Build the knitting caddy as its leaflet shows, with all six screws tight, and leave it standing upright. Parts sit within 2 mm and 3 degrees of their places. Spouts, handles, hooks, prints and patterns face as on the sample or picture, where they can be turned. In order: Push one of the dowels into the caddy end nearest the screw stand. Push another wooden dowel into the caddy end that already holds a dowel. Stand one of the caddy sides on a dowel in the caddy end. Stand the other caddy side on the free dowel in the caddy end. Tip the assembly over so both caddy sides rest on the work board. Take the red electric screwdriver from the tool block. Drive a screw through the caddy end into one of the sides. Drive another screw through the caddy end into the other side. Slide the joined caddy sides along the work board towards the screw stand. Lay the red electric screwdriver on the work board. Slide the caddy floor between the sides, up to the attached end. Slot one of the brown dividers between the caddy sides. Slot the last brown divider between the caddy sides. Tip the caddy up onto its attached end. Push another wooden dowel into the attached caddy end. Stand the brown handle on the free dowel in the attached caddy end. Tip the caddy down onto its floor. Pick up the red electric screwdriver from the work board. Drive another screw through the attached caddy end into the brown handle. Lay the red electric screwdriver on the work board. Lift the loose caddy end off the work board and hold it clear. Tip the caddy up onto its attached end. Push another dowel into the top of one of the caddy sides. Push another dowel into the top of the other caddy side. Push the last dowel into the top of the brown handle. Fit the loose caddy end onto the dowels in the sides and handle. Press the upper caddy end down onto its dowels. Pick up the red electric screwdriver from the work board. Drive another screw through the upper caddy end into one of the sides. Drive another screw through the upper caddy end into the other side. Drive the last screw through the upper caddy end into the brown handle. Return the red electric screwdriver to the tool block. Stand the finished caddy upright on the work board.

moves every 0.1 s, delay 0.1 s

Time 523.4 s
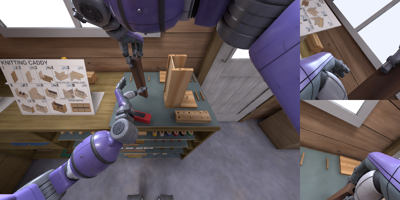C549 R483556348501600501549499587012t513530626i520558624m504558624r490543556e541507300 L481578340549500587587500451096t515512623i521394624m504394626r488393621e422602246 E500549

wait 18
R502491500 L497500495
R504481500 L493499490500501501500e487496494
R507467501499499500500 L490498489499504504500
R510457501499498500500 L488498491498506508500
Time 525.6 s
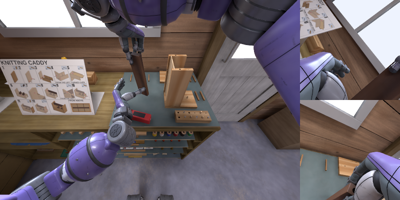C549 R484549348501600500549499587012t513530626i520558624m504558624r490543556e542504299 L479578337551502586586502449096t515512623i521394624m504394626r488393621e417600244 E500549

R512448502499498500500e507475489 L487497496498508511500
R512447502499497500500e504475488 L488496502497509513500
R512446501e502476487 L488495507497510514500
R513445501500498500500e501478486 L487496509497511514500
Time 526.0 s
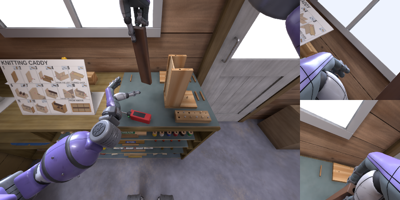C549 R490526349501600499546500589012t513530626i520558624m504558624r490543556e544494294 L474577337560516578577515438096t515512623i521394624m504394626r488393621e403590245 E500549

R514446499500497500500e500479486 L486495509497511514500
R517448497499497500500e501480486 L485493508497511514500
R522450493499497500500e506480486 L484490507497511514500
R527458492499496501500e514483488 L484490505496511515500
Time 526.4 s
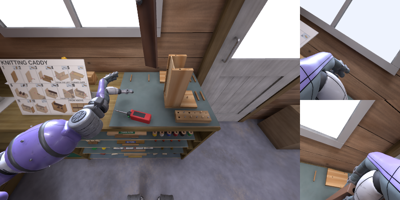C549 R497504347501600498542501591012t513530626i520558624m504558624r490543556e545485289 L468575340567532566561526425096t515512623i521394624m504394626r488393621e390574247 E500549

R535468497498494501500e523490491 L484488503496511515500
R544476503498492501500e530495494 L484485501497511514500
R549487509498491501500e535501497 L485485499497511514500
R553493512497489501500e538506497 L486483497497511515500
